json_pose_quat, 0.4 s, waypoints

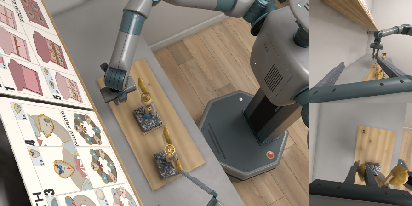R 691 -146 175, 2 -14 -99, -99 -11 0, 26. L 633 285 288, 53 -85 -7, -82 -53 23, 128. Base. Camera 728 412 1404, -12 -37 -92, -94 35 -1
{"right": {"position": [0.691, -0.146, 0.175], "rotation": [0.044, 0.744, -0.665, 0.053], "gripper": 0.026}, "left": {"position": [0.633, 0.285, 0.288], "rotation": [0.399, 0.676, -0.278, 0.553], "gripper": 0.128}, "base": [0.000, 0.000, 0.000]}

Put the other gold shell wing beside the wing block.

{"right": {"position": [0.659, -0.049, 0.215], "rotation": [0.145, 0.728, -0.650, 0.164], "gripper": 0.000}}
